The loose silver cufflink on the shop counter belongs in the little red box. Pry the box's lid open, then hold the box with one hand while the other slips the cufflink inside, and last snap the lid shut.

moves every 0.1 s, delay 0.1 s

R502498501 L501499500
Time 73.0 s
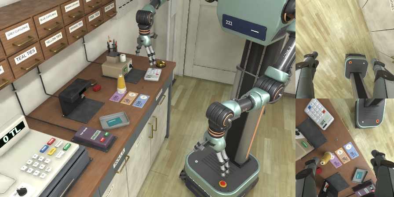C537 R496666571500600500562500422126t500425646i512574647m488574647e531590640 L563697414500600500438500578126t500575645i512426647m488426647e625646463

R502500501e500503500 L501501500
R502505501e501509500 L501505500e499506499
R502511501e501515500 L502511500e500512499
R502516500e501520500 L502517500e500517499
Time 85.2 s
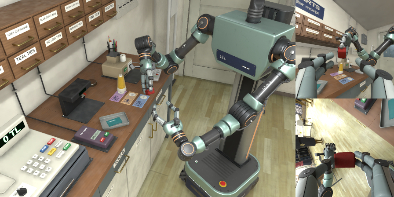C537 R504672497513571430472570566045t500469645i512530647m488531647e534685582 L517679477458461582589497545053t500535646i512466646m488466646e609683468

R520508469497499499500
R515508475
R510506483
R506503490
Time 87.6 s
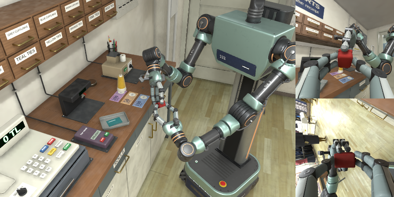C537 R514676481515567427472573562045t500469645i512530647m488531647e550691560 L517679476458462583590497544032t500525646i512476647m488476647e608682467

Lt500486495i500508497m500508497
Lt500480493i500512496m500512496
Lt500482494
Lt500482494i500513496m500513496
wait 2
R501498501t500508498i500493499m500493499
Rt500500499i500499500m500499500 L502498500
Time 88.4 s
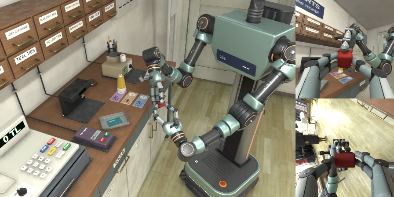C537 R514676481515567427472573562045t500468645i512530647m488531647e550691560 L517679476458462583590497544030t500524645i512477646m488477646e608682467

Rt500498500i500502500m500501500
Rt500498500i500503500m500503500
R501499501t500497500i500504500m500504500
Rt500494500i500506500m500507500
R499499499500499500500t500495500m500505500 L502499501501500500500
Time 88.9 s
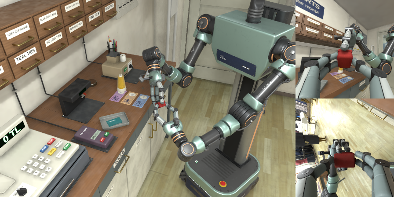C537 R514676481515567427471573562051t500465645i512533647m488533647e550691560 L517679476458462583590497544029t500523645i512477646m488477646e608682467

R498498497499499499500t500497500 L502498502502500501500
R498497497498499498500 L502498502502500502500
R498495499498499497500 L502498502503500502500
R498492503497498497500 L502498502503500502500
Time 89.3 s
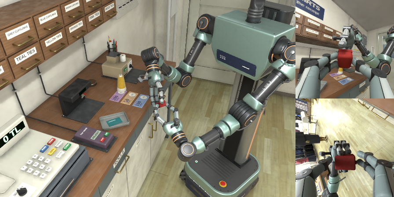C537 R513676480517566427472575560060t500461645i512538647m488538647e548691560 L517679476458460582590497544029t500523645i512477646m488477646e608682468

R499489506497497497500 L503498502504500502500
R499487508497497497500 L503498503504501502500
R499486507496498496500 L503498503504501503500
R501485504495497496500 L503497502504500503500
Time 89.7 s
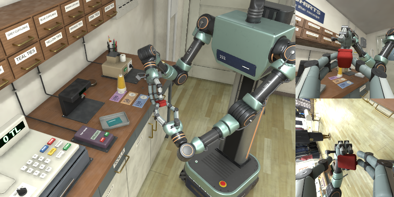C537 R512672482523562425473578557060t500460645i512538647m488538647e543689565 L518679477460454579590497544029t500523645i512477646m488477646e608682468

R503484501495497496500 L503498502504500503500
R504481499495497496500 L503498502505500503500
R504478498495497496500 L503497502505500503500
R505479496496497496500 L503498502504500503500
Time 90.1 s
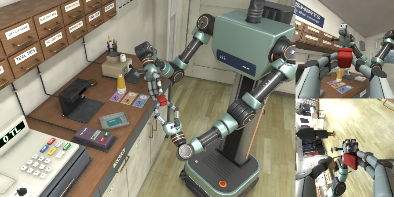C537 R513665482530555422476583550061t500460645i512538647m488538647e538687568 L518678478462448576590499544029t500523645i512477646m488477646e607681469

R506480494496497497500 L503498502504500502500
R508482492497497497500 L503498502504500502500
R508485491498497498500 L503498502503500502500
R507490492499498499500 L503497502503500502500
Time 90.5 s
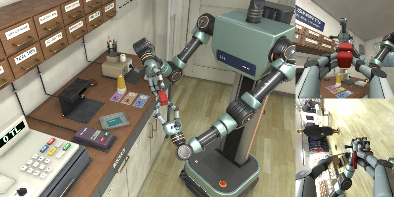C537 R515656480536549420479587544061t500460645i512538647m488538647e535684564 L519678478464442573590499544029t500523645i512477646m488477646e606681469

R505493494499498499500 L502498501502500502500
L502499501
R502498500500500500500
hold
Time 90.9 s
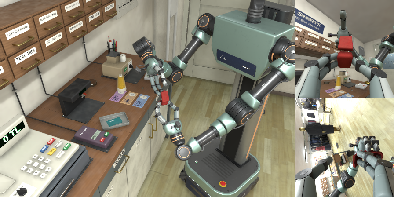C537 R517653477539547421479588542061t500460645i512538647m488538647e535683560 L519677479466439571590500544029t500523645i512477646m488477646e605680469

hold
R498498506t500504500i500496500m500496500
R495496514501500500500t500512500i500488500m500488500
R490498527504503498500t500512500i500488500m500488500
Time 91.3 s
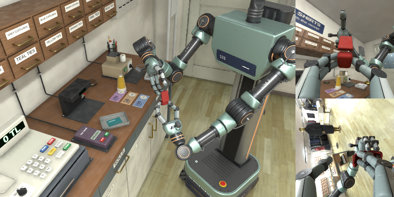C537 R517653478539548421479588543059t500461645i512537647m488538647e535683561 L519677479466439571590500544029t500523645i512477646m488477646e605680469

R488502537509508494500t500512500i500487500m500487500
R489512544516514490500t500503500i500498500m500498500
R492521547522518487500t500505499i500495499m500495499
R493526546524521486500t500503500i500496500m500496500
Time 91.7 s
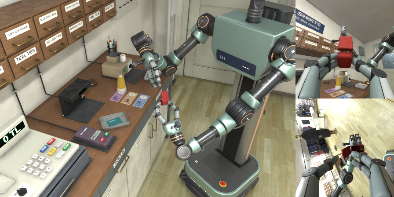C537 R511655493534555424492582556033t500474646i512524647m488525647e528680578 L519677479465439571590500544029t500523645i512477646m488477646e605680469

R494528545525523487500t500505500i500495500m500494500
R495530545525523487500t500502500i500499500m500499500
R495531546524524488500t500506498i500495498m500495498
R494533548524525489500t500502500i500498500m500498500
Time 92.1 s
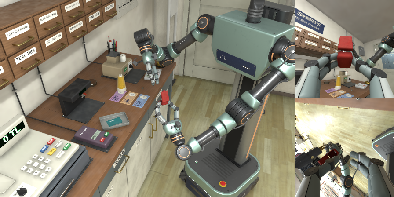C537 R508668513524575438528555578025t500478645i512520647m488521647e527675600 L519677479465439571590500544029t500523645i512477646m488477646e605680469

R494533548524525490500t500504499i500496499m500496499
R494534549524525491500t500508497i500493498m500493498
R494534549523526492500t500499501i500501501m500501501
R494534549522527494500i500503501m500503501
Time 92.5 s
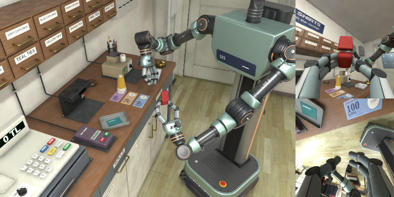C537 R504683534517590460563521574015t500484644i512516645m488516645e529667619 L519677479465439571590500544029t500523645i512477646m488477646e605680469

R494534550522528495500
R494533549521528497500
R493533549520529498500
R490531548519529500500 Lt500484495i500514496m500514496
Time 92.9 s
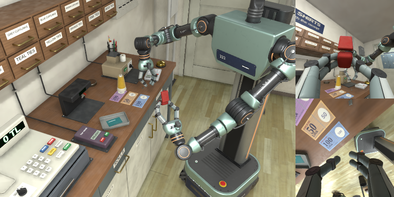C537 R500699556513598485590495544021t500481645i512519646m488519646e532655632 L519677479465439571590500544029t500523645i512477646m488477646e605680469

R487530546518528501500
R485525540514524502500
R486520532510519502500
R489513522506512501500
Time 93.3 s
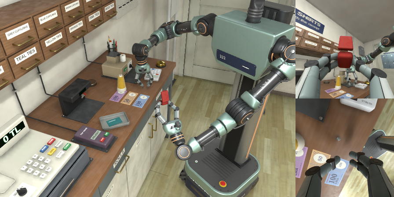C537 R494712575510599505599490503021t500481645i512519646m488519647e534650637 L519677479465439571590500544030t500524645i512477646m488477646e605680469

R492508513503507500500
R497502506501504500500
R500500502
hold
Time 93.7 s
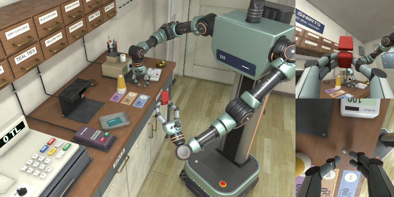C537 R490717582511599509599490489021t500480645i512519646m488519647e535652637 L519677479465439571590500544030t500524645i512477646m488477646e605680469

hold
hold
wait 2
R502498500
hold
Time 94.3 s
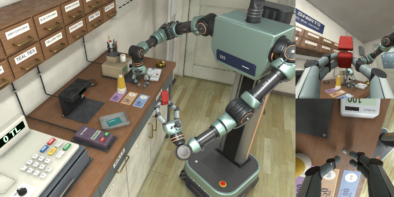C537 R490717582511599509599490489021t500480645i512519646m488519647e535652637 L519677479465439571590500544030t500524645i512477646m488477646e605680469

R502498500
hold
hold
R503506502500501501500t500504500i500496500m500496500
R504513504500502501500t500503499i500498499m500498499
